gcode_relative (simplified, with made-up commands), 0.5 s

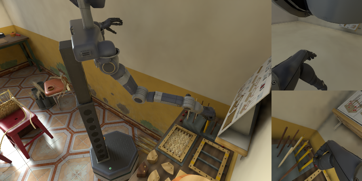R 632 -478 172, 26 -8 -96, 92 -28 27, 0, tips 16 43 122, 16 60 126, 5 51 122, -10 40 66, -21 39 60. L 280 317 601, 89 -2 -45, -35 58 -73, 96, tips 15 12 123, 21 -106 124, 4 -106 125, -13 -107 122, -28 -104 102. Base. Camera -33 -979 980, 25 75 -62, 94 -35 -5

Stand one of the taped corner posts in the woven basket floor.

T1 G91 G1 X-62.0 Y-37.2 Z39.0
T2 G91 G1 X-0.1 Y0.3 Z0.0
